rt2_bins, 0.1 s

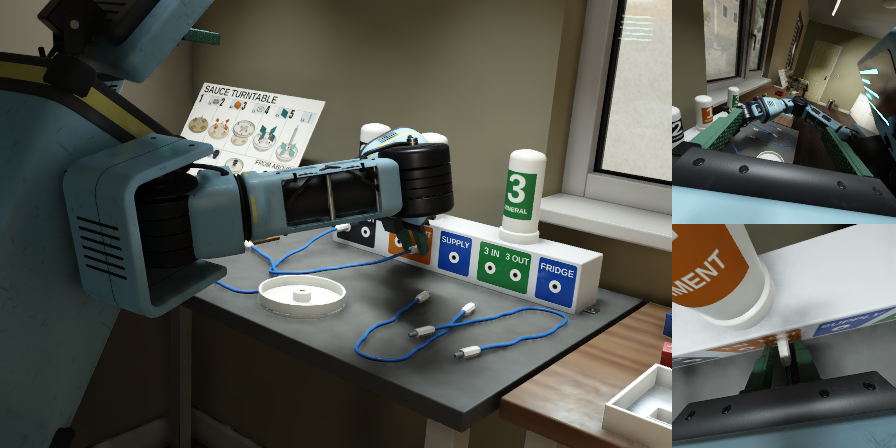R 706 -271 48, 56 -6 -83, -14 -99 -2, 29. L 431 50 413, 8 -99 -7, -100 -8 3, 110. Camera -562 -910 467, 81 52 -26, 56 -83 6

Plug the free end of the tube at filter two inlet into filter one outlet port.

0 128 128 128 128 128 128 179 128 128 128 128 128 128 0
